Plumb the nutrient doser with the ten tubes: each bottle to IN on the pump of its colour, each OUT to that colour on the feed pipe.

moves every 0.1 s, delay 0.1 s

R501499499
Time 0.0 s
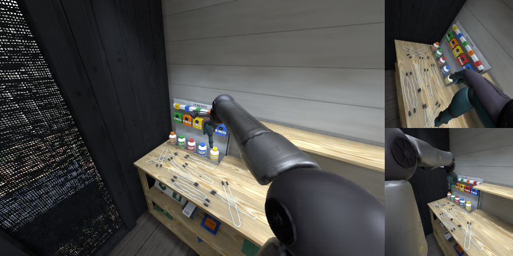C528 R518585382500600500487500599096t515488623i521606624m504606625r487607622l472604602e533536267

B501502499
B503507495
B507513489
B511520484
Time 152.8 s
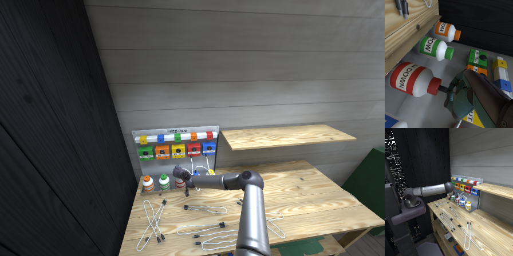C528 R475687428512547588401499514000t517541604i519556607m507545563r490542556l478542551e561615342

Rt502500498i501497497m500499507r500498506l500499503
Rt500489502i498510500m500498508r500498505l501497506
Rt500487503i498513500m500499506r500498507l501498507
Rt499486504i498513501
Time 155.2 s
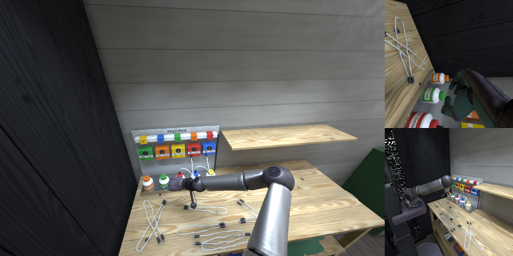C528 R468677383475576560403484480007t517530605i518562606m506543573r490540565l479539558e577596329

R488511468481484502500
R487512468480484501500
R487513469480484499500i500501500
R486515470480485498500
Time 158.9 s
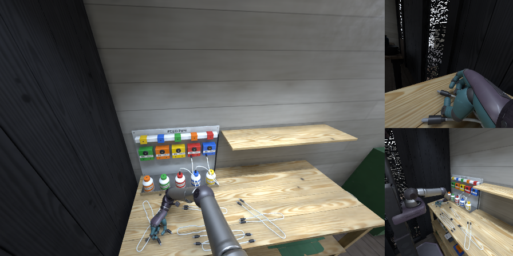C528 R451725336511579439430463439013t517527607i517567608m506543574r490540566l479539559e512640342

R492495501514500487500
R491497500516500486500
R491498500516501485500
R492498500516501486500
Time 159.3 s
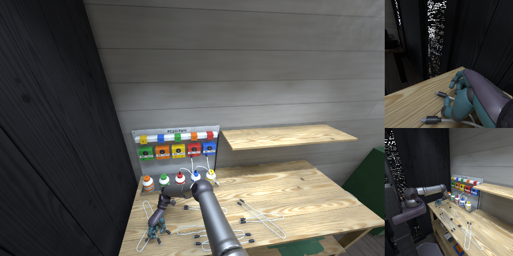C528 R449723337521584450426480436013t517527607i517567608m506543574r490540566l479539559e509630343

R494498500511501490500
hold
hold
R501499500501500500500
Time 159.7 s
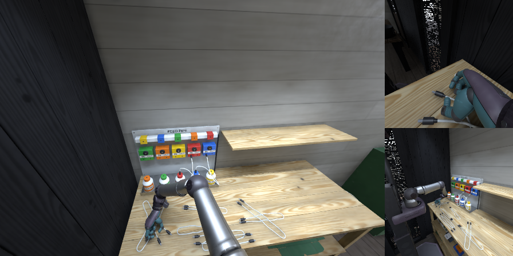C528 R447723338532587462424499435013t517527607i517567608m506543574r490540566l479539559e504622342

hold
hold
R508509491500501500500
R514518484
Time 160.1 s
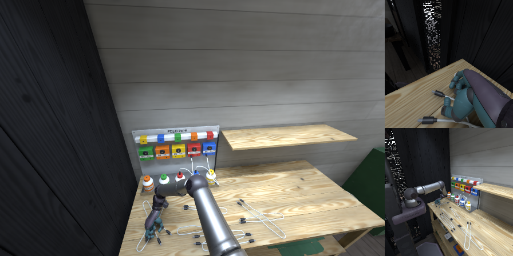C528 R447723338532587462424500435013t517527607i517567608m506543574r490540566l479539559e504621342

R515522483500502500500
R510518488500501500500
R504512494
R502507498
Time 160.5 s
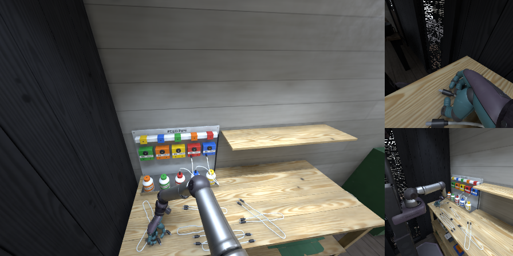C528 R450730334532587462423500436013t517527607i517567608m506543574r490540566l479539559e506623343

R501503499
hold
Rt500505500i500495500
hold
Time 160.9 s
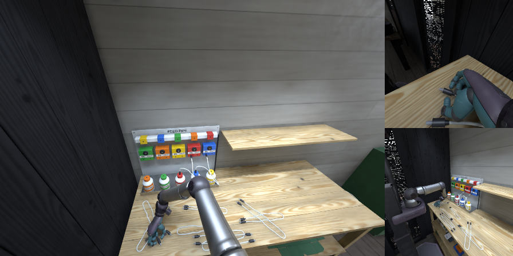C528 R450731334532587462423500436013t517527607i517567608m506543574r490540566l479539559e506625343

Ri500495500
Ri501495500
Rt500502500i501495500
Ri501495500
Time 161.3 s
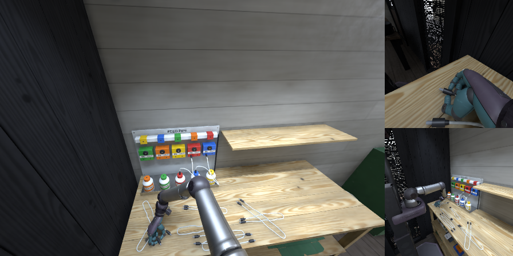C528 R450731334532587462423500436005t517532607i518561608m506543574r490540566l479539559e506624343

Rt500503500
Rt500503498i500495498
Rt501512493i502487492m500500498r500500498l500500498
Rt502520488i504480487m500500497r500500497
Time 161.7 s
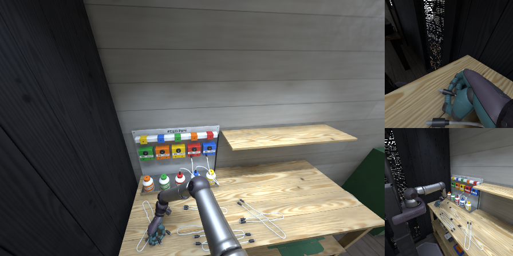C528 R450731334532587462423500436003t517533607i518558608m506543574r490540566l479539559e506624343

R501499499t503522487i505479485m500500497l501500497
R502493499m500500497r500500497
R502485499m500500497r500500497l501501498
R501473499t502520488i504481487m500500497l500500498
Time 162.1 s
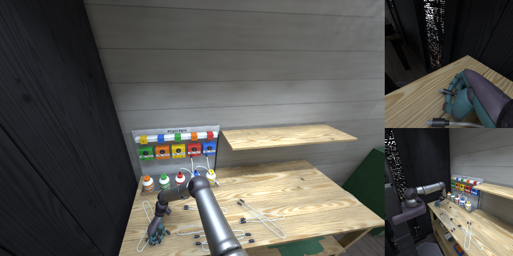C528 R451730333532587462423500436001t518534606i518557608m506543570r490540562l479539556e506624342

R500465500t502516491i503484490m500500497r500500497l500500498
R501471499t501511494i502488493m500500497l500500498
R501483499t501510495i502489494m500500497r500501497l500501498
Rm500500497r500501497l500501498
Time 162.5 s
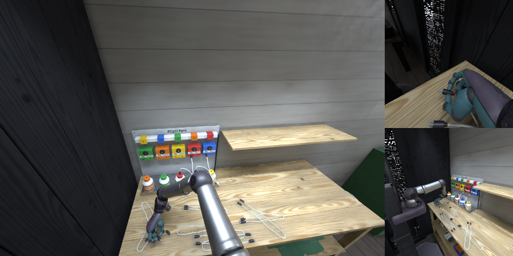C528 R450721334532587462423500436001t517534606i524556608m506543566r490540559l479540554e508616343

Rl500501498
hold
Rt503511494m500501499r500501499l500501499
hold
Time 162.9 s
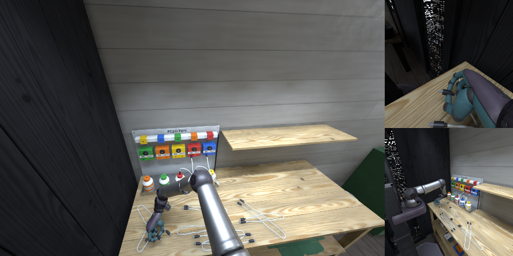C528 R450720333532587462423500436001t516534606i521556608m506543564r490541557l478541552e508615343

R502504499
R502514498499500499500m500501499r499502499
R503524498498500498500
R503530498497501498500
